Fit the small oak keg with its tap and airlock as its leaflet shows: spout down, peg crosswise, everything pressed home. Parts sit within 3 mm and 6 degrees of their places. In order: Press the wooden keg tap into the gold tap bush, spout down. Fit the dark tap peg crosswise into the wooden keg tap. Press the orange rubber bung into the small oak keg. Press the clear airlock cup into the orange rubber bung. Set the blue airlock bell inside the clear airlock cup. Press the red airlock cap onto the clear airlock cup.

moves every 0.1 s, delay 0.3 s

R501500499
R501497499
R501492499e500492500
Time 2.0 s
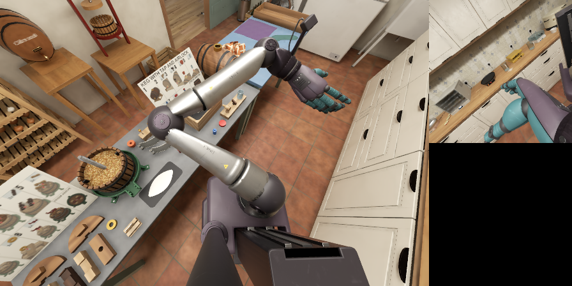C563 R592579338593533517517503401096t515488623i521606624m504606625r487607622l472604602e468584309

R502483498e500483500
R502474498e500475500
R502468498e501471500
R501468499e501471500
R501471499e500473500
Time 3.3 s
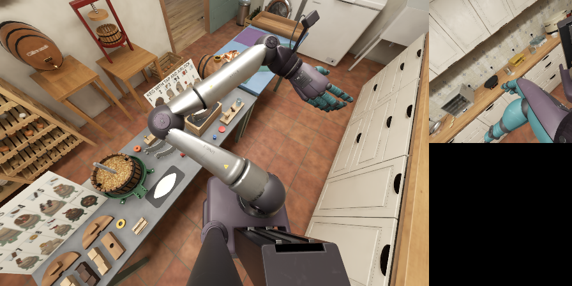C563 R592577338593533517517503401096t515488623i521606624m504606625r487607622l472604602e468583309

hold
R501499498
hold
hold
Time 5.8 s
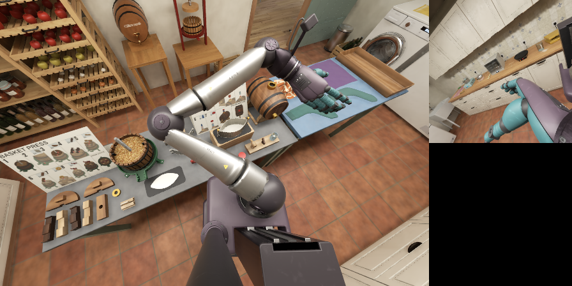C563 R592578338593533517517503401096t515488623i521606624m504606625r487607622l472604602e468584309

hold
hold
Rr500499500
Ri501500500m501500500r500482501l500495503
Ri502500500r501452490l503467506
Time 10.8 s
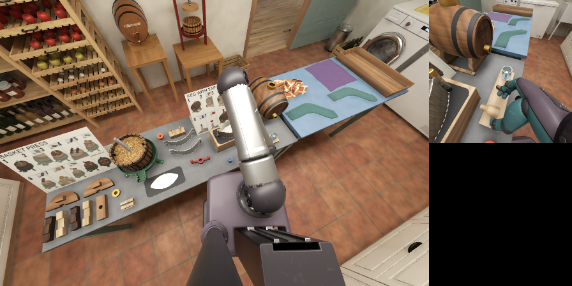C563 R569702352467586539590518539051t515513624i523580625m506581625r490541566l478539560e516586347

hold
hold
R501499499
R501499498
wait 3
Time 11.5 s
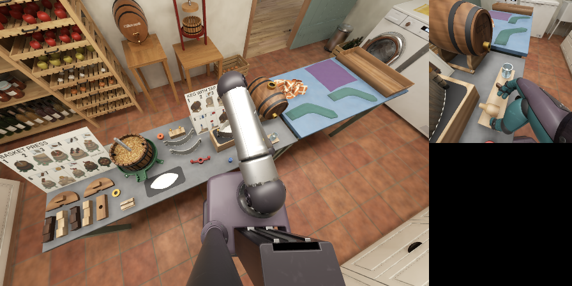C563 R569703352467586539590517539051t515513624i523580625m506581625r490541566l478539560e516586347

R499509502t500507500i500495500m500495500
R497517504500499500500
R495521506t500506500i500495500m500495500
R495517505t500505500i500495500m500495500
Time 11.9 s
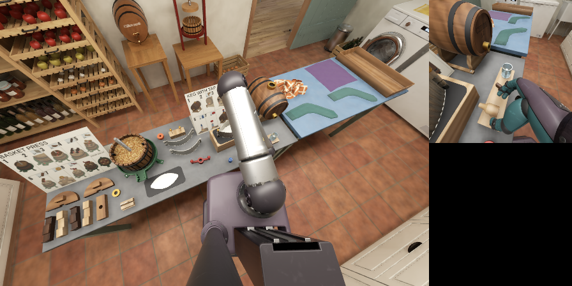C563 R569703352467586539590517539049t515515625i523579626m506580625r490541566l478539560e516587347

R497510503t500504500i500495500m500495500
Rt500504500i500495500m500495500
Rt500504500i500495500m500496500
Rt500504500i500495500m500496500
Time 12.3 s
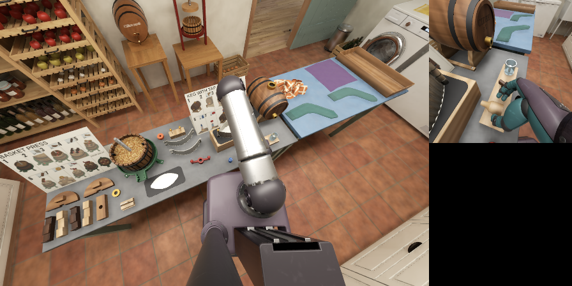C563 R568709354466586538590517540036t515522625i523573626m506574625r490541566l478539560e516592348

Rt500505500i500495500m500496500
Rt500505500i500495500m500496500
Rt500505500i500494500m500496500
R500498499t500501500i500499500m501500500
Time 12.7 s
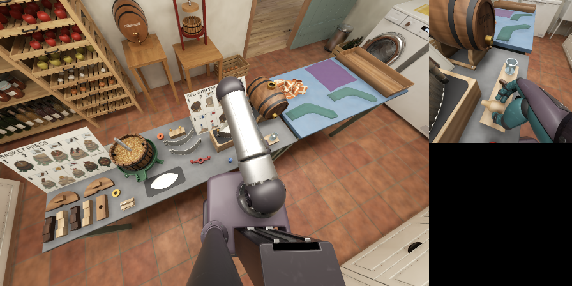C563 R567710354466586538590517540026t515526625i523567626m506568625r490541566l478539560e515593348

R500489499t501507498i500497499m500498499r500500499l501500499e495490496
R500478499t501514496i499495498m500495498r500500497l501500497
R502466500500499499500t501517494i499492497m499492497
R503461501501497497500t501515495r500500497l501500497
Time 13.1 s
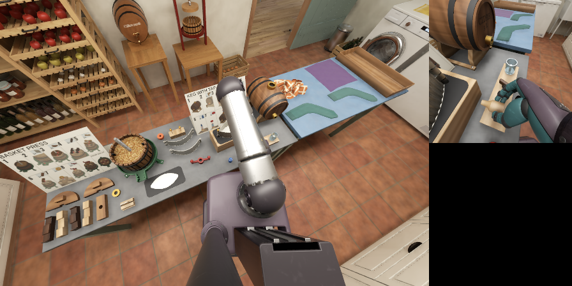C563 R567709354467586538590517540022t515528625i524564626m506566625r490541566l479539560e515592348

R506467503503492493500t501515496i499492498m500491497r500500497l501500497
R509477504505487489500e489502497
R512487506506483487500r500500497l500500498e488521504
R513491506507482486500t502516495r500500497l500500498
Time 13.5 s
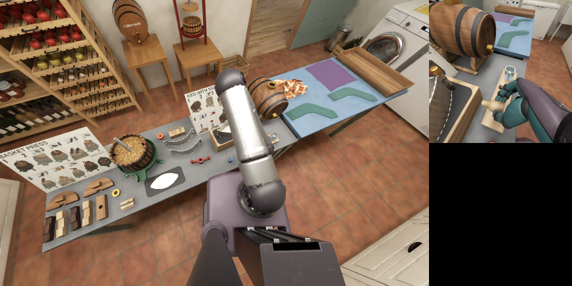C563 R568698354468587538590515541019t515530624i524563625m506566625r490540563l479539556e514583345

R513493506507482485500
R513493506507482485500r500501498l500501498
R513493506507482485500
R513493506507482486500
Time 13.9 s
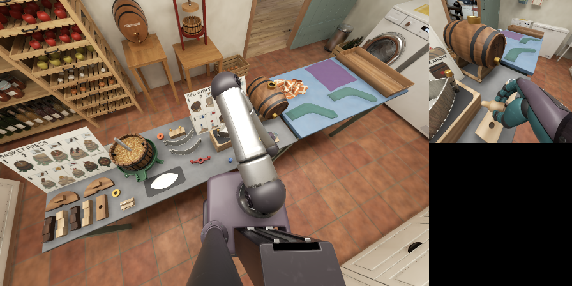C563 R572693357475589538579496561019t515530624i524562625m506566625r490540559l479539553e510588345

R513493505507482486500r499501499l500501499e505534508
R513493506507482486500e506535507
R513493506507482485500
R513493506507482485500r500501499l500501499
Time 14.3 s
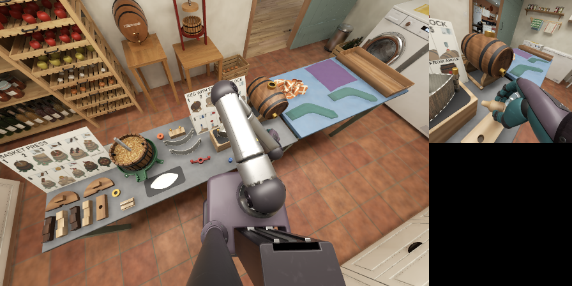C563 R576691359482590540565480574019t515530624i524562626m506566625r491541558l479540552e510596347

R513493505507483485500
R513493505507482486500
R513493505507482486500
R513494505507482486500e516531503
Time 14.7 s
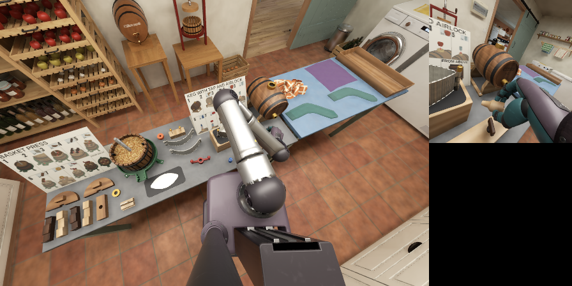C563 R582689362490589544539463584019t515530624i524562626m506566625r490542556l478542551e513610350

R513495506507482486500e516533501
R513496506507482486500
R513497506507482485500
R513497505507482485500
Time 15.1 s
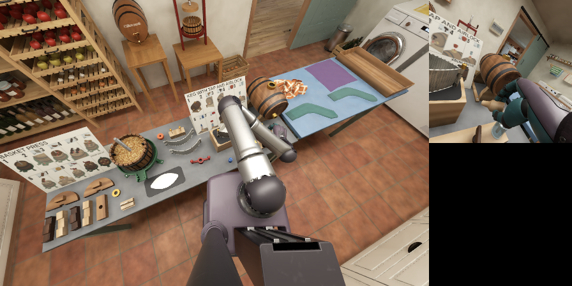C563 R585687364494587549517453587019t515530624i524562626m506566625r490542556l478542550e517617351

R514498505507482485500
R514499505506483486500e533501504
R513500505506483486500e550464510
R513499505507482486500e563444510
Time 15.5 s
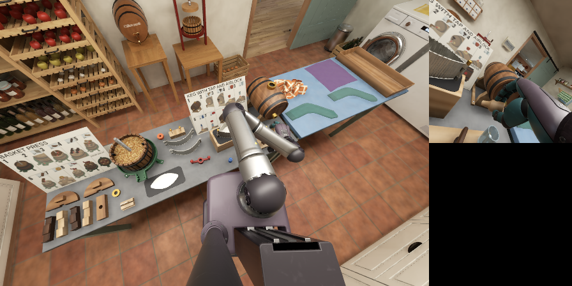C563 R591685366499583555485445582019t515530624i524562626m506566625r490542556l478542550e525630351

R514498506508481486500e562446505
R514499505507481485500
R513500505506482485500
R513502505506482485500
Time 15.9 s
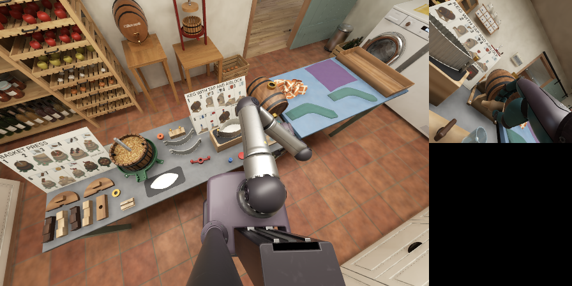C563 R595686368501580561463444574019t515530624i524562626m506566625r490542556l478542550e537621353

R513502506506482486500
R514503505507482486500e537484492
R513503505507482485500e532486492
R513503505507482485500e526491493
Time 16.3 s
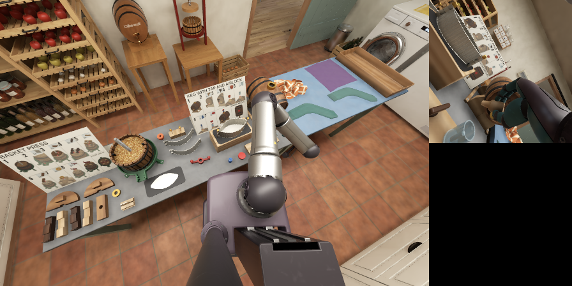C563 R600686371500574567436449557019t515530624i524562626m506566625r490542556l478542550e555613352

R513503506506482485500e521501494
R513504506506482486500e519500494
R513504506506482485500e520497493
R514504505506482485500e523493491
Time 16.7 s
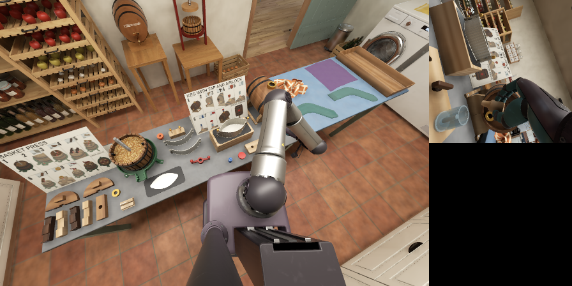C563 R604687374498568573417458537019t515530624i524562626m506566625r490542556l478542550e564609350

R514503505506482485500e524491490
R514504505506482485500e524490489
R514503506507482485500e524489488
R513503506507482485500e523491488
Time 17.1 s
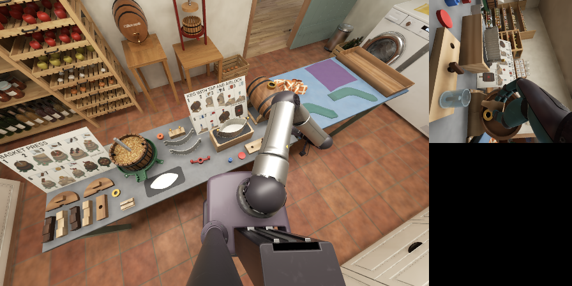C563 R609688376493564577405472515019t515530624i524562626m506566625r490542556l478542550e572607347

R513503507506483486500e520493489
R511504508505484487500e516497491
R507506512504487489500e513499493
R503508513504490491500e510499494
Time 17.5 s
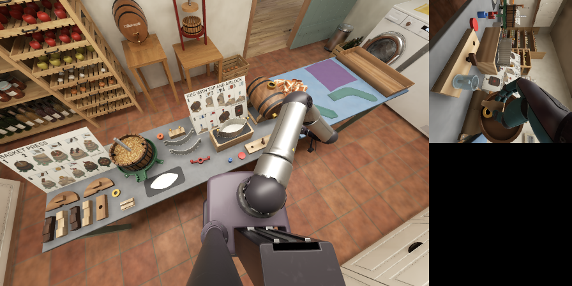C563 R613690378488560579401487495019t515530624i524562626m506566625r490542556l478542550e578605344

R500506511e506499496
hold
hold
hold
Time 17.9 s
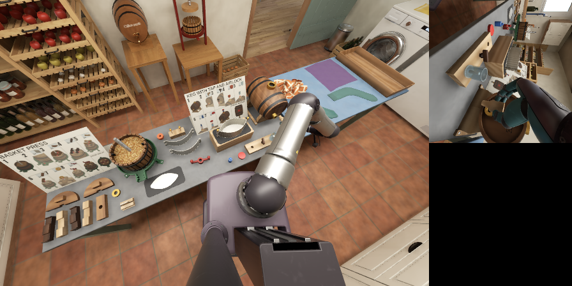C563 R615692382483557580402500479019t515530624i524562626m506566625r490542556l478542550e583604341

hold
hold
R498499499
R498499498
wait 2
R499499499
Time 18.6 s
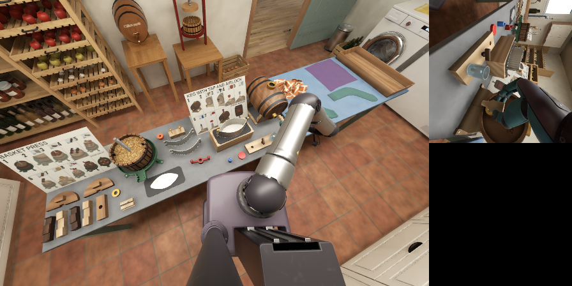C563 R615693383483557580402501478019t515530624i524562626m506566625r490542556l478542550e584604340

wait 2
R498507500499498501500
R497514501498497501500
R497520502498497502500
R498520503498497502500
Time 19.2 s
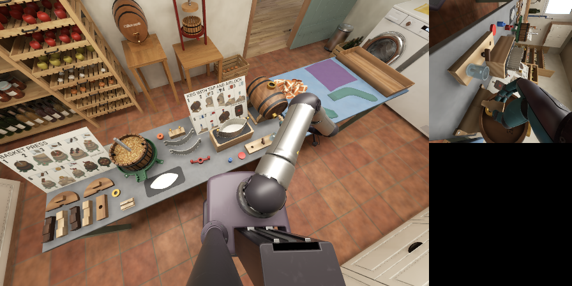C563 R615693383483557580402501478019t515530624i524562626m506566625r490542556l478542550e584604340

R498514503
R498507503
R497501504
R497499504
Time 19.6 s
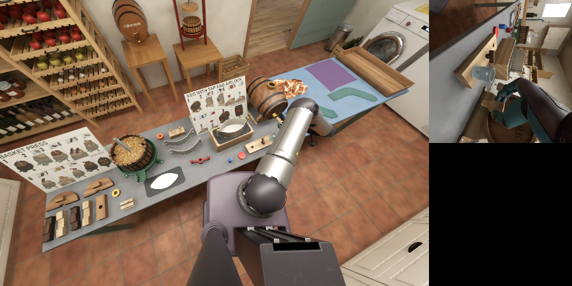C563 R614700384478559578403498474019t515530624i524562626m506566625r490542556l478542550e586611339

R496499505
R497499506
R496499507
R496499507
